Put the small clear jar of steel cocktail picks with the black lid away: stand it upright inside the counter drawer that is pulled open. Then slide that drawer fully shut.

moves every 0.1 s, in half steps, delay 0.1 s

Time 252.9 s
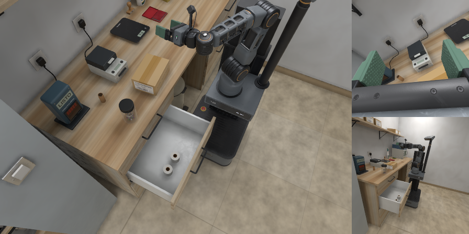C560 R492664457419507558556533576094e602663477

hold
R496506496492502497500
R493516489482504495500
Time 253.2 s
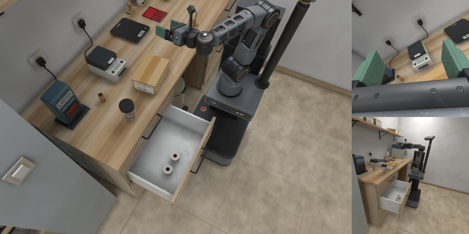C560 R492665457419509558557535574094e602663476

R485528481468508492500
R482538475455510487500
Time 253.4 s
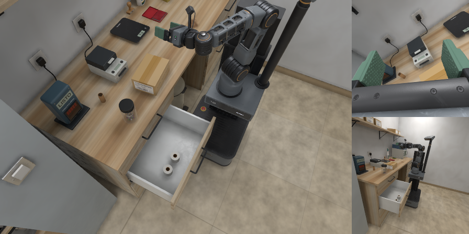C560 R491667455421517559560541569094e599662475

R478544468447512484500
R476544466445514484500
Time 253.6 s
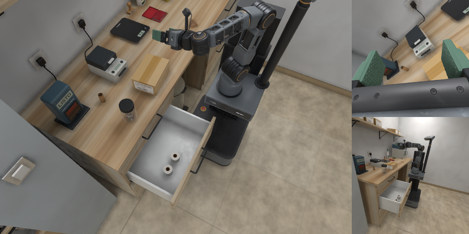C560 R489672452425533557566549557094e595662472

R476546464443514484500
R476546464443514486500
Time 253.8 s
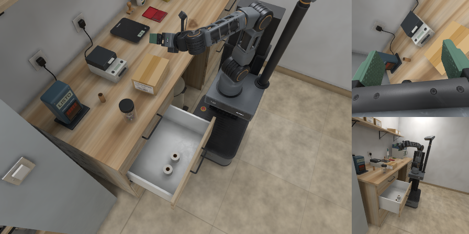C560 R486677448431549553571556542094e591661469

R478544464445512486500
R478542464447512486500
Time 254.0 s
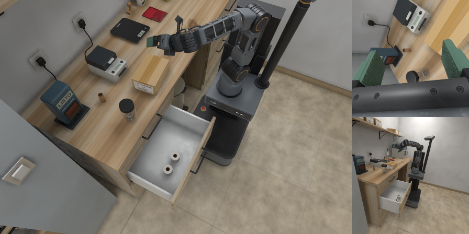C560 R484681445435559547575559530094e589661467

R484534471455510487500
R487524479467506490500
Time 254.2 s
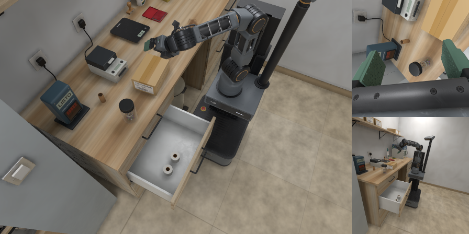C560 R482685441440571537579560515094e586661465

R493514487480504495500
hold
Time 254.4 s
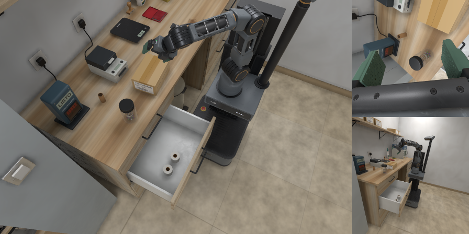C560 R481687439443577530581558506094e583661464

R500500498498500500500
hold
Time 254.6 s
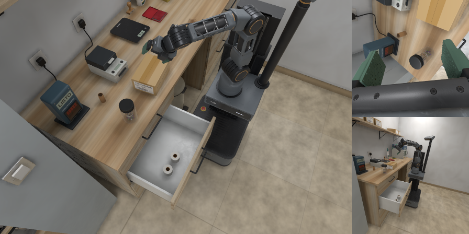C560 R481688439443577529581558505094e583661464

R500500500
R496508494494502500500
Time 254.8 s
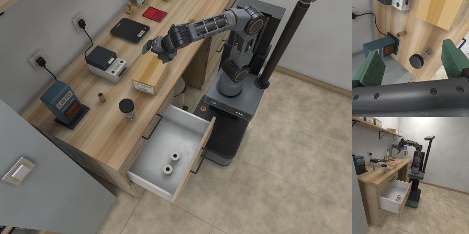C560 R481687439443577529581558505094e583661464

R489518483484508501500
R480532473474516500500
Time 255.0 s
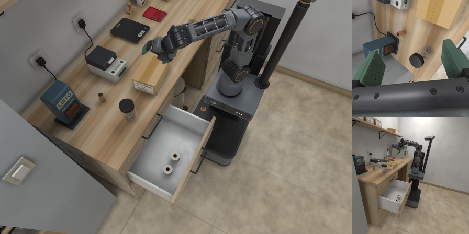C560 R480689438444578527581558502094e583661464

R472544462462522499500
R469552456456526499500
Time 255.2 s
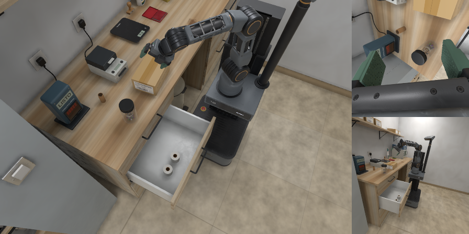C560 R478693435445581523581558490094e581661463

R467554452454528499500
R467552452454530499500
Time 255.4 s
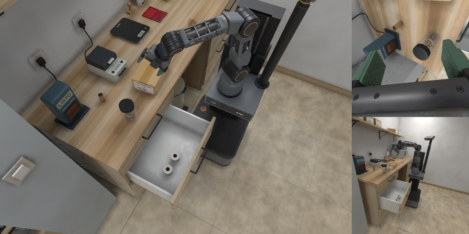C560 R474700428448585512578553468094e575662460

R467552452454532497500
R469550454454532495500
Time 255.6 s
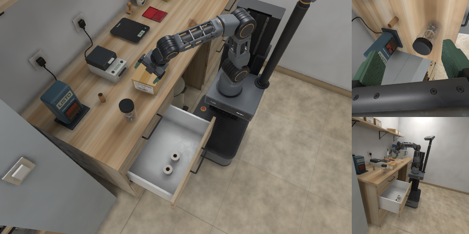C560 R470705423450586504574545450094e571662458

R469550456456534493500
R471546458458534493500
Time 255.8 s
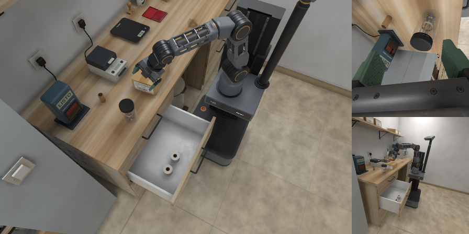C560 R467710419451587497569537438094e569663457

R471546458458534493500
R472542462462532493500
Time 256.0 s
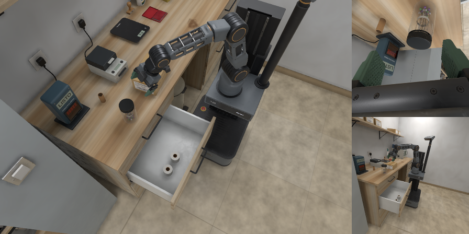C560 R464715415453588490561524424094e565664456

R476536466468528492500
R482528473474522494500
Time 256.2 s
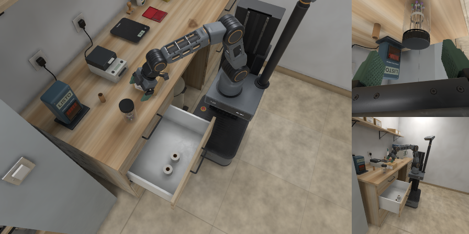C560 R461719411454587484551512415094e562665454

R487522479480518497500
R493514487488512497500
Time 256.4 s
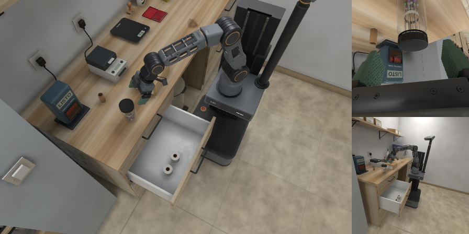C560 R459722408454587480543502410094e558667453

R496506494
hold
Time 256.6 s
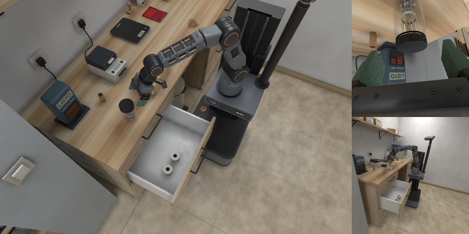C560 R459723407454587479541500409094e558667452

hold
R490514497
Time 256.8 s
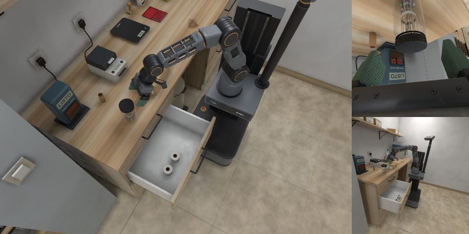C560 R459723407454586479541500409094e558667452

R478528495
R467544490
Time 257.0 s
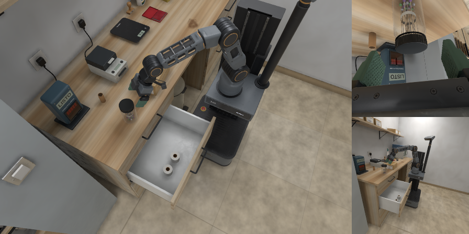C560 R458725406454587479541500409094e557667452

R461550485
R463552486
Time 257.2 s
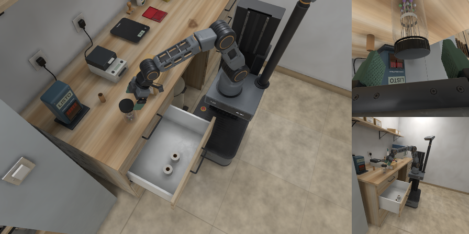C560 R453731405454587479542500409094e551671449

R465546486
R471536488
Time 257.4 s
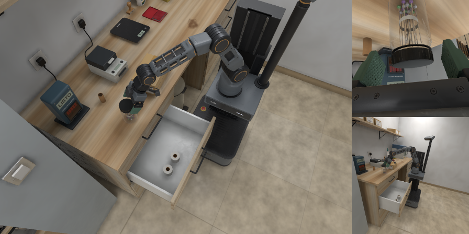C560 R449737403454587479542500409094e547674448

R477528490500500500494
R484518493
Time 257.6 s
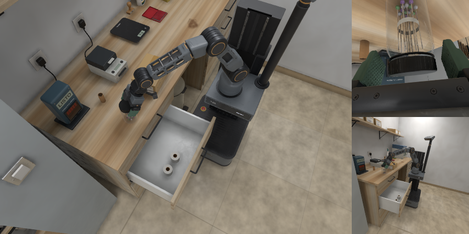C560 R447739402454587479542500409094e545675447

R490512495
R494506498
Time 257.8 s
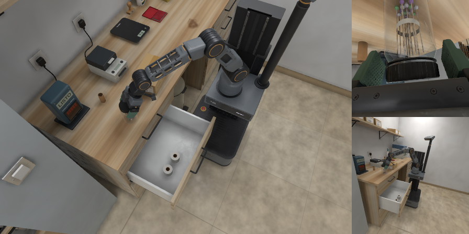C560 R445741402455587479542500409090e543676446

R498502498500500500494
hold
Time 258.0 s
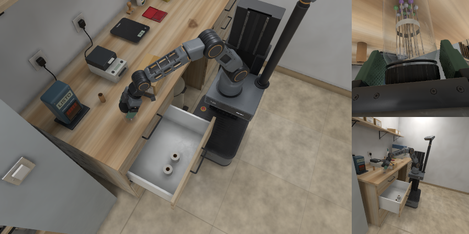C560 R445741401454587479542500409084e542677446

R502500500500500500494
hold
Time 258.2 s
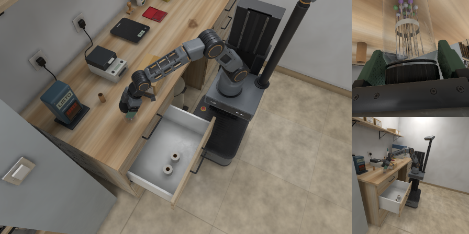C560 R445741401455587479542500409078e542677446

R500500500500500500494
hold
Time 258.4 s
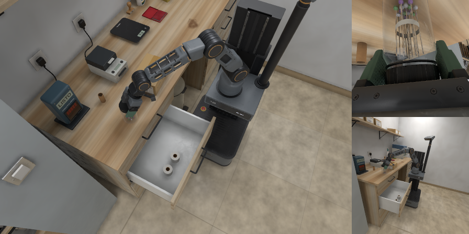C560 R445742401455587479542500409075e542677446

hold
R506478502
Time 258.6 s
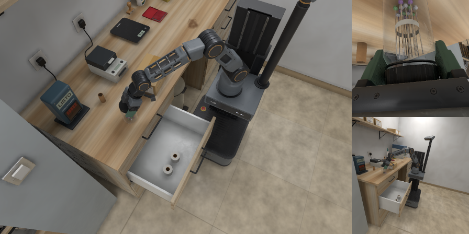C560 R445742401455587479541500409074e542677446

R516458503500498500494
R540442503500496500500
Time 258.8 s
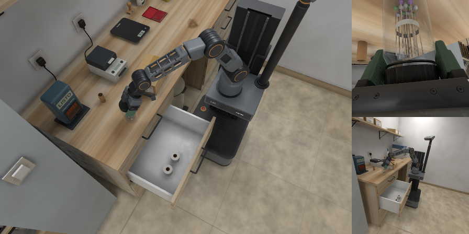C560 R446737402455587479542500409073e544675446

R566444498500494500500
R591462494500492500500
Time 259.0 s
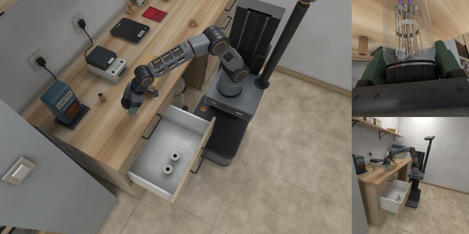C560 R451733402455587479543500410073e547674447

R605484491500490500500
R607496487500488498500
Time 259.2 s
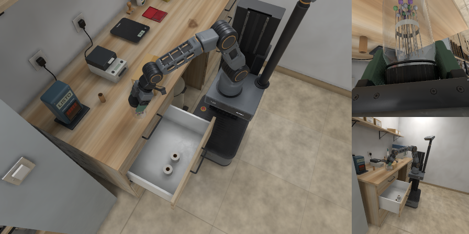C560 R461729401455586477546500411073e555669450

R609500487500486498500
R609508489500484498500
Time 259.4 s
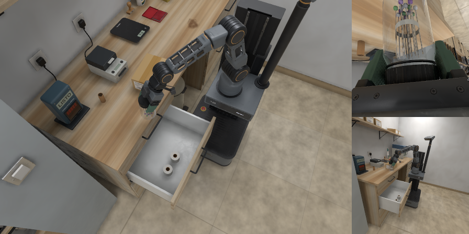C560 R476729399457587474551500414073e567664454

R607520491500484500500
R596544496500486500500
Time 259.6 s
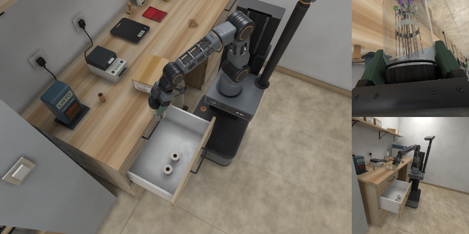C560 R487731399458586472556500417073e575662458

R584564500500488498500
R562584506500492498500
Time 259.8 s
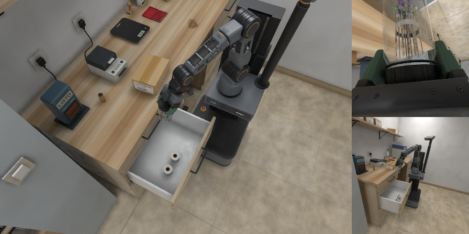C560 R496737399460587470560500420073e579661460

R541598511500494500500
R523604512500498500500
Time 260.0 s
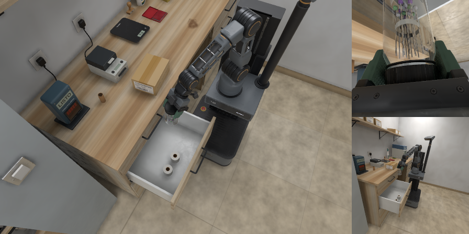C560 R500745399460587469561500421073e579661460

R513606513
R509608517500502498500
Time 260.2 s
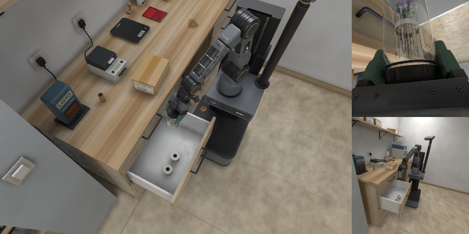C560 R503760401460587469562500421073e574662456

R507606516
R507606516500502500500
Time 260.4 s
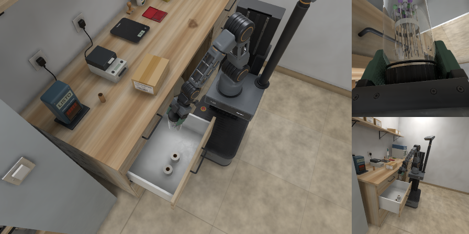C560 R503768402461587469561500421073e571663454

R507608516
R507608516500502500500
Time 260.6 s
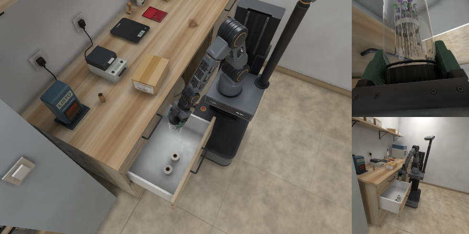C560 R504783405460587470560500420073e560667446

R505608514500504500500
R501608514500504500500
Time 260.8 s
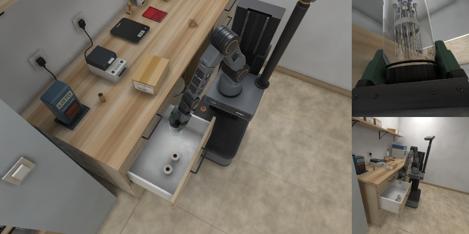C560 R505791406460587470560500420073e556670443

R497606512
R493606510500504500500
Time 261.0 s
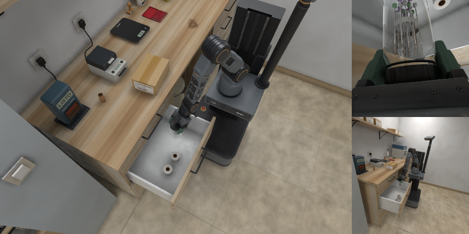C560 R505806407460587471559500419073e543681435

R491608509500504500500
R489608509500504500500
